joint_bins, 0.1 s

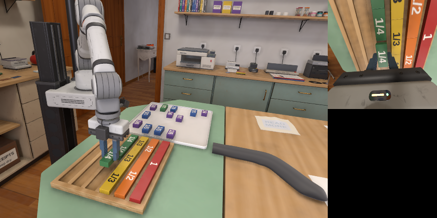R joints 62 52 75 0 54 41, 365 -580 919, -1 1 -100, 98 -22 -1, 29. Torso joints 544. Base. Camera 547 -1098 1295, -4 93 -37, 100 6 6

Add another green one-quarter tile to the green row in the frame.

128 128 128 128 128 128 44 128 128 128 128
